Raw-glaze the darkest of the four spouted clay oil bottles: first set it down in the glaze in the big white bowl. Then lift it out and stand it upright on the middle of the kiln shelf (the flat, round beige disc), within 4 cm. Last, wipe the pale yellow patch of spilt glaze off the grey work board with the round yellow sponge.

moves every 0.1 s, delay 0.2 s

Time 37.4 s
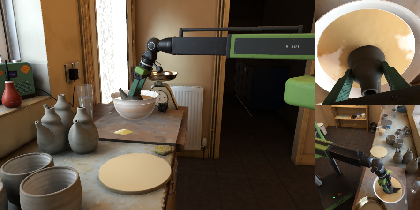C515 R471566545461591515464500407063e520505527

Re500497502
R497502502500500500500e500500499
hold
hold
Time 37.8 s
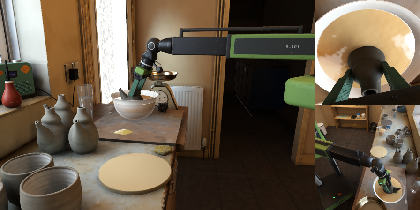C515 R471566545462591515464500407063e520505526

hold
R498504501
hold
hold
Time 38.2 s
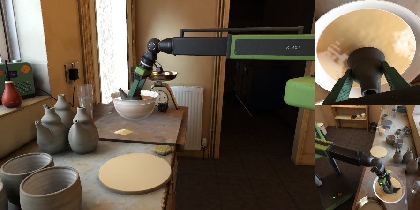C515 R471566545460590516464501407063e520506526

hold
hold
hold
hold
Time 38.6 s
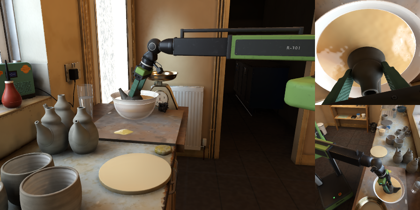C515 R471566545460590517464501407063e520507526

hold
hold
hold
hold
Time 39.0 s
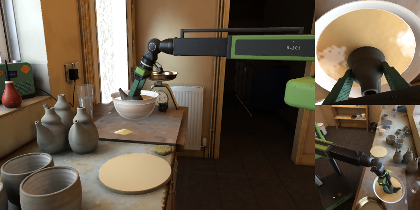C515 R471566545460590517465501407063e520507526

hold
hold
hold
hold
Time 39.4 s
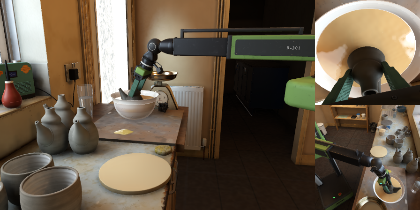C515 R471566545460590517465501407063e520507526

R498502501
R498496501e499493501
R498488501e498485501
R499477501e500477501
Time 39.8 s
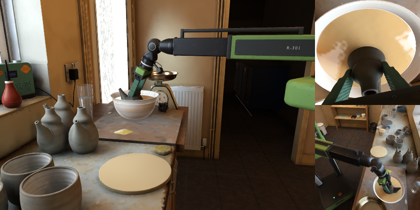C515 R471566545460590517465501407063e520507526

R501467500e502472499
R500463500e505471498
R499466500e503471499
R500466500e501471499
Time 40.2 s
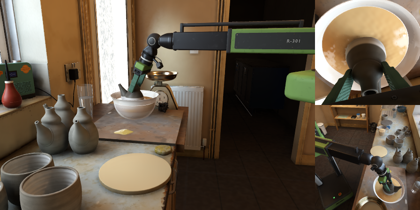C515 R471559545460590516464501407063e520500526

R500466500e500471500
R500466500e501471500
R500466500e501471500
R500466500e501471500
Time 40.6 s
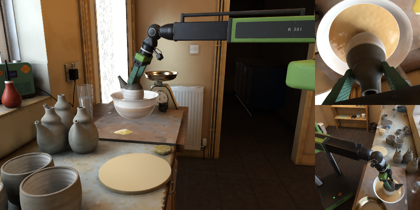C515 R470549545459590516464501407062e521490526

R501467500e500471500
R500470500e498472501
R500477500e496475501
R500485500e496485501
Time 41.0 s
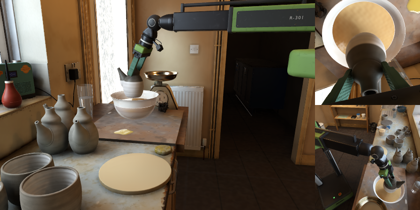C515 R470539545460590516464501407062e521480526

Re498494501
hold
hold
hold
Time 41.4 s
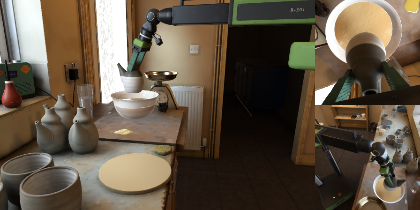C515 R470534545461591516464501407062e520474526

hold
hold
hold
hold
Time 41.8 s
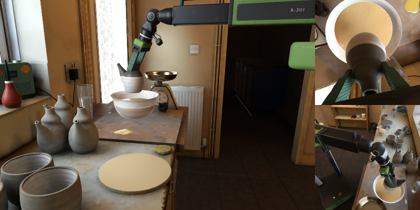C515 R470535545461591516464501407062e520474526

hold
hold
hold
hold
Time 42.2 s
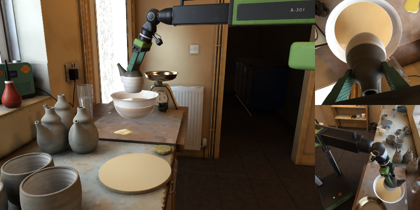C515 R470535545461591516464501407062e520474526

hold
hold
hold
hold
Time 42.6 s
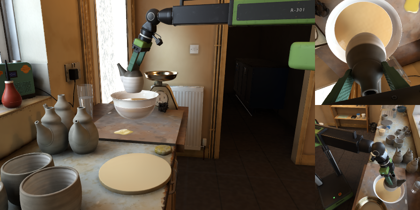C515 R470535545461591516464501407062e520474526

hold
hold
hold
hold
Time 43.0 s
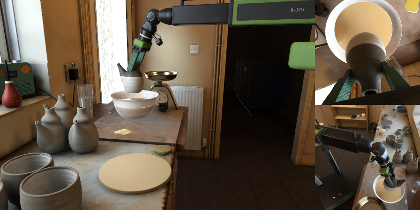C515 R470535545461591516464501407062e520474526

hold
hold
hold
hold
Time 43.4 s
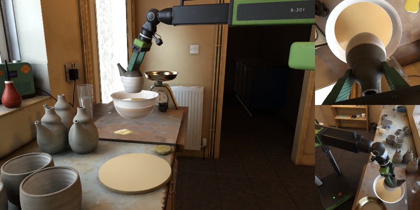C515 R470535545461591516464501407062e520474526

hold
hold
hold
hold
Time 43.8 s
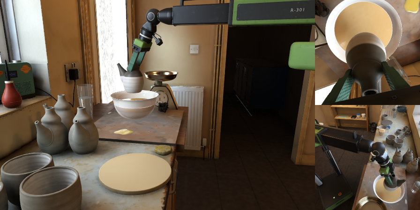C515 R470535545461591516464501407062e520474526

hold
hold
hold
hold
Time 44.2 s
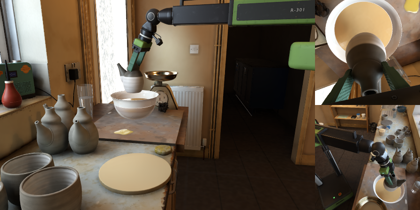C515 R470535545461591516464501407062e520474526

hold
hold
hold
hold
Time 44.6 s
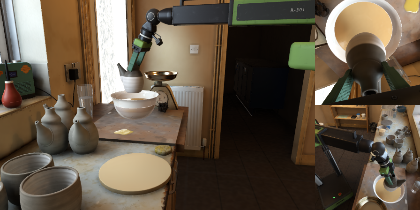C515 R470535545461591516464501407062e520474526

hold
hold
hold
hold
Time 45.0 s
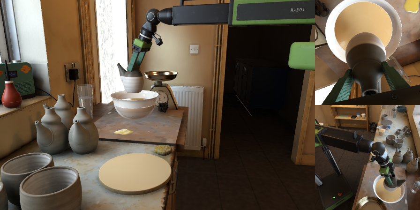C515 R470535545461591516464501407062e520474526

hold
R502500489500498500500
R503500475500497500500
R504500458500494500500
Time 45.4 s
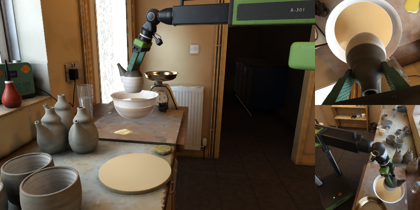C515 R470535545461591516464501407062e520474526

R505499446500493500500
R507499439500491500500
R507500434499490500500
R507500433499490500500
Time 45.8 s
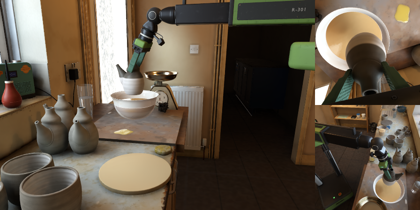C515 R471535531460591513471501404062e522474517

R507500432499490500500
R507500433500490500500
R507499432499490500500
R507499432499490500500
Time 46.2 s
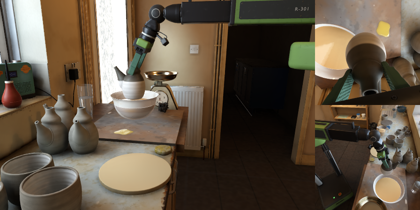C515 R474535509459591508482501402062e525474500

R507500432499490500500
R507500432500490500500
R507500432500490500500
R507499432499490500500
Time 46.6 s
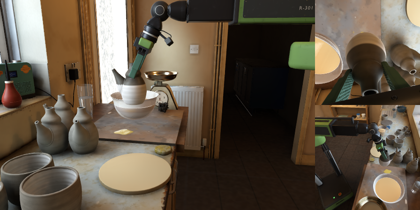C515 R476535486459591503494501400062e528473484

R508499433499490500500
R508499433499490500500
R508500432499490500500
R507500432499490500500
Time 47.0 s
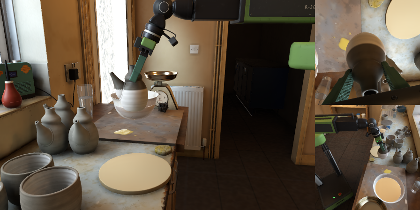C515 R479535463459591498505501400062e531474467

R507500432499490500500
R507500433499490501500
R507500434499490501500
R507500439499491500500
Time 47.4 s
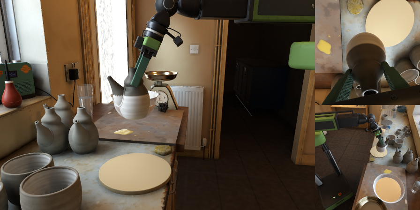C515 R481535439460591493517500401062e532473450

R506499445500492500500
R505499456500493500500
R504499467
R503499480499497500500
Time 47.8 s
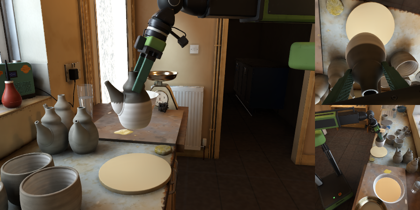C515 R483535419461591489527500404062e534474434

hold
hold
hold
hold
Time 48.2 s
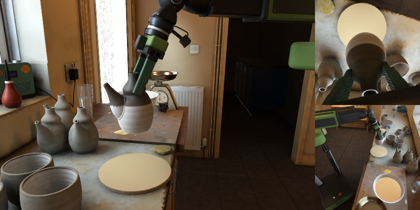C515 R484535412461591487530500405062e534474428

hold
hold
R500501501
R500506500e501508500
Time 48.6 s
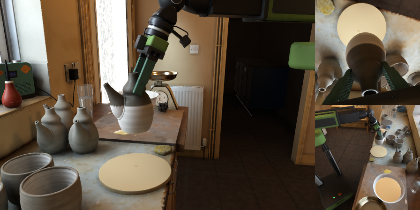C515 R484535412461591487530500405062e534474428

R500514500e501516500
R500523500e499522499
R500531500e497527499
R500534500e497529499
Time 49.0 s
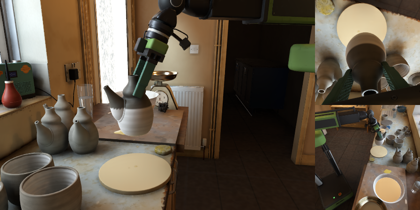C515 R484538412461591487530500405062e534475428

R500534501e497529499
R501533501e499528500
R501532501e500528500
R501532500e500528500
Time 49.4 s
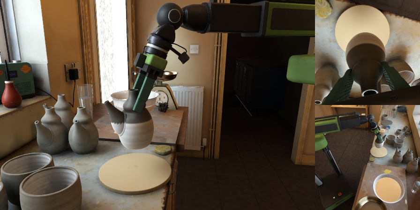C515 R484548412463592488530500405062e533485428

R500532500e500528500
R500531500e500528500
R500528500e502528501
R500522500e505525501
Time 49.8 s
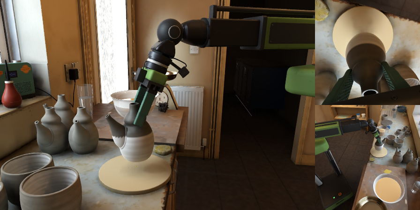C515 R484558412463592488530500405062e533495428

Re503515501
hold
hold
hold
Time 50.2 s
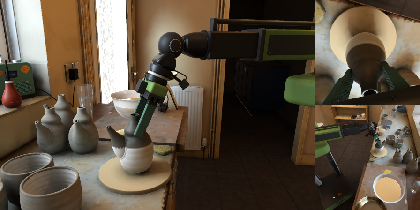C515 R484565412461591487530500405062e534504428

hold
R500500500
R500501500
R500502500
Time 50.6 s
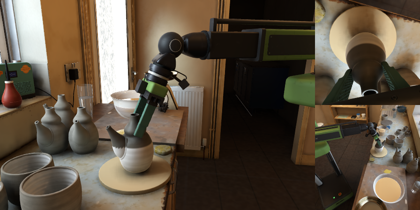C515 R484565412461591487530500405062e534504428

R501504501
R501504501
R501505501
R500505500
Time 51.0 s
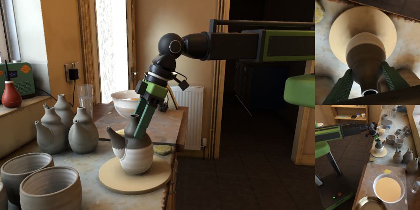C515 R484566412461591487530500405062e534504428

R500505500
R500505500e501507500
R499499500e500499501
hold
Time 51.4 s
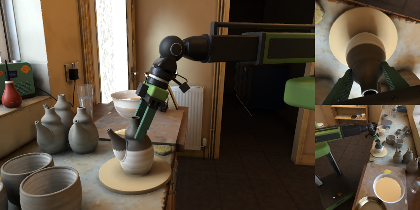C515 R484567412460591488530500405062e534506428

hold
hold
R500499500
R500500500500500500520
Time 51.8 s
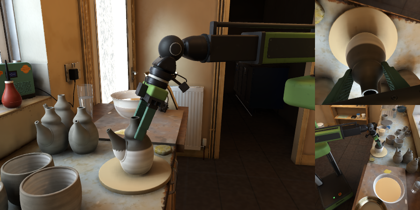C515 R484567412461591487530500405062e534506428

hold
R499500500500500501533
hold
hold
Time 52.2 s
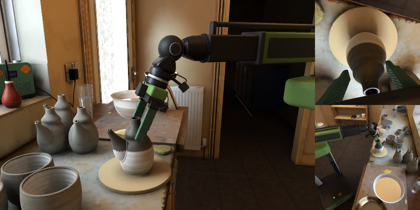C515 R484567412461591487530500405087e534506428

R500499500500500500500
R504499502
R514499505
R525500509
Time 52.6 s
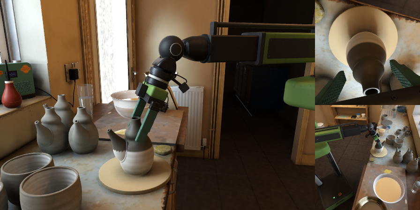C515 R484567412460591488530500405098e534506428

R536500514
R540500522500501500500
R536501531500503499500
R528501541500506499500
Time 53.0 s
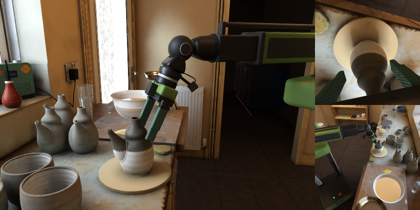C515 R492567415460591488530500405098e541506430

R518502550501508498500
R512502554501508498478
R508502554501508499500
R506501548500508499500
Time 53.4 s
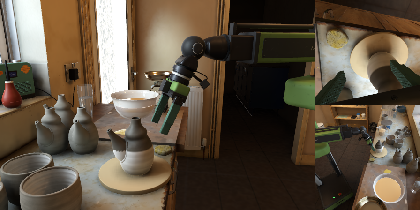C515 R502567429461591490524500403098e552506440

R505501539500507499500
R504500528501505499500
R502500517
hold
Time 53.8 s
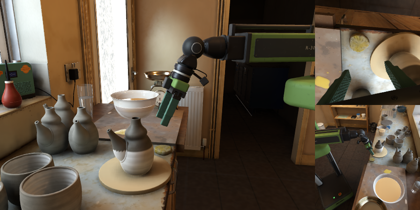C515 R504567445461592493515499401076e554506452

hold
hold
R500500500
R500503500e500503500
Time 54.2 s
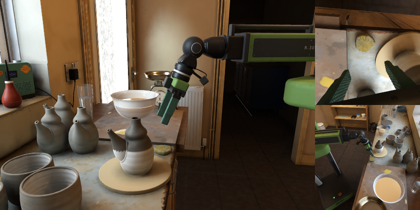C515 R504568448461592495514500401076e555506455

R500510500e500510500
R500519500e499519500
R500528500e497525500
R500535500e495528500
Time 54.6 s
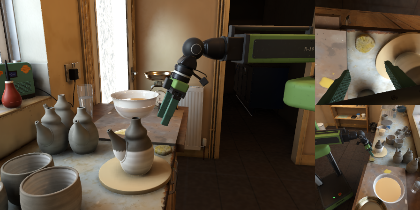C515 R504569448461592495514500401076e555507455

R500535500e495529500
R500535500e496529500
R500534500e498528500
R500533500e499528500
